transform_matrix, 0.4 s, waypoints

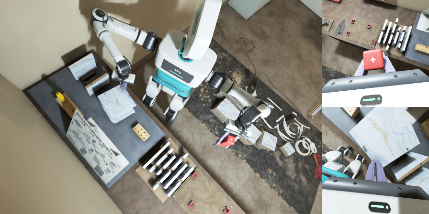R 324 -255 198, 0 0 -100, 32 -95 0, 6. L 385 423 372, 43 7 -90, 17 -99 0, 42. Base. Camera 758 36 1317, -37 -1 -93, -47 86 18
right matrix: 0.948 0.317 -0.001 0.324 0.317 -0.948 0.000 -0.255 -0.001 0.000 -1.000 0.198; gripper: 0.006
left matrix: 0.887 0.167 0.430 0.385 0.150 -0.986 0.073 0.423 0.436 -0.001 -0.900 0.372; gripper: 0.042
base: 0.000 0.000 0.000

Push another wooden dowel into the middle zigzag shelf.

right matrix: 0.948 0.317 -0.001 0.324 0.317 -0.948 0.000 -0.256 -0.001 0.000 -1.000 0.193; gripper: 0.018
left matrix: 0.888 0.167 0.429 0.386 0.150 -0.986 0.074 0.422 0.435 -0.001 -0.900 0.373; gripper: 0.032
